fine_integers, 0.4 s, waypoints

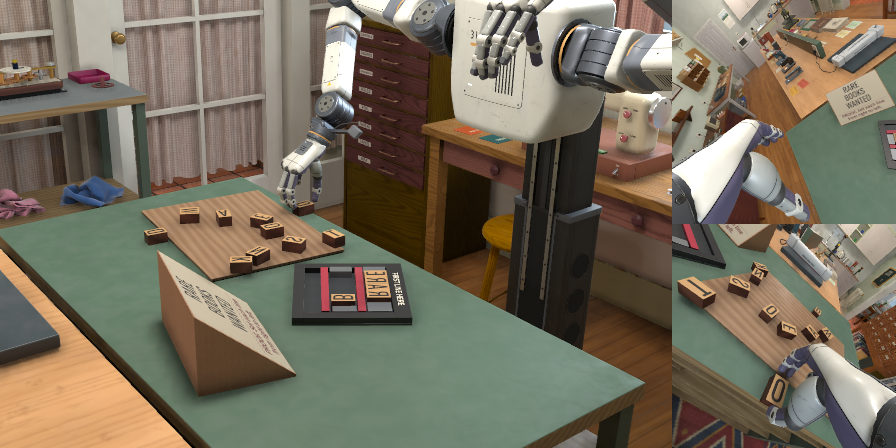R 308 -402 35, -1 0 -100, 100 1 -1, 52, tips 15 14 125, 24 80 126, 7 80 125, -10 40 66, -21 39 59. L 478 346 500, 0 0 -100, -100 0 0, 96, tips 15 12 123, 21 -106 124, 4 -106 125, -13 -107 122, -28 -104 102. Base. Camera 1408 1172 744, -56 -74 -37, -80 60 1
30785,-40219,3476,-22053,-22300,32,5153,1494,1366,12465,2372,7996,12554,674,8041,12541,-1010,4045,6568,-2145,3919,5931,47774,34627,50006,22223,-22201,3,9600,1506,1202,12307,2108,-10567,12423,400,-10620,12530,-1252,-10690,12154,-2812,-10437,10222,0,0,0

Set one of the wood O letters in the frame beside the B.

30777,-40262,2617,-22209,-22250,-56,2665,1501,2169,12470,2372,7053,12558,672,7189,12542,-1019,4064,6503,-2115,3917,5930,47757,34648,49927,22227,-22205,11,9600,1506,1203,12307,2108,-10567,12423,400,-10620,12530,-1252,-10690,12154,-2812,-10437,10222,1,-19,0
